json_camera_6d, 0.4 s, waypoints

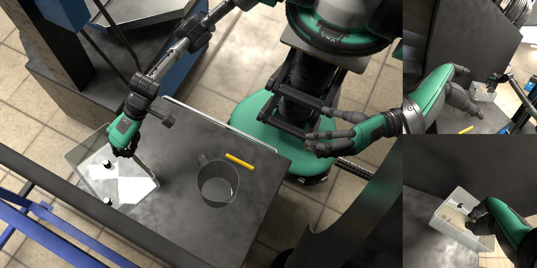R -198 50 985, 0 47 88, -70 63 -33, 0, tips 14 44 124, 19 53 125, 4 54 125, -11 43 118, -27 51 109. L 269 -23 795, -83 -18 52, 52 -58 63, 96, tips 15 12 123, 21 -106 124, 4 -106 125, -13 -107 122, -28 -104 102. Camera 1826, -3 -39 -92
{"right": {"position": [-0.198, 0.050, 0.985], "rotation": [0.716, 0.615, -0.331, -0.698, 0.633, -0.334], "gripper": 0.000, "thumb": [0.014, 0.044, 0.124], "index": [0.019, 0.053, 0.125], "middle": [0.004, 0.054, 0.125], "ring": [-0.011, 0.043, 0.118], "little": [-0.027, 0.051, 0.109]}, "left": {"position": [0.269, -0.023, 0.795], "rotation": [-0.191, -0.793, -0.579, 0.517, -0.583, 0.627], "gripper": 0.096, "thumb": [0.015, 0.012, 0.123], "index": [0.021, -0.106, 0.124], "middle": [0.004, -0.106, 0.125], "ring": [-0.013, -0.107, 0.122], "little": [-0.028, -0.104, 0.102]}}

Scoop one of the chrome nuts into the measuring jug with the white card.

{"right": {"position": [-0.152, 0.037, 0.996], "rotation": [0.734, 0.594, -0.331, -0.677, 0.681, -0.279], "gripper": 0.000, "thumb": [0.018, 0.079, 0.103], "index": [0.019, 0.028, 0.112], "middle": [0.005, 0.043, 0.119], "ring": [-0.011, 0.044, 0.118], "little": [-0.027, 0.051, 0.109]}, "left": {"position": [0.269, -0.023, 0.795], "rotation": [-0.191, -0.793, -0.579, 0.517, -0.583, 0.627], "gripper": 0.096, "thumb": [0.015, 0.012, 0.123], "index": [0.021, -0.106, 0.124], "middle": [0.004, -0.106, 0.125], "ring": [-0.013, -0.107, 0.122], "little": [-0.028, -0.104, 0.102]}}
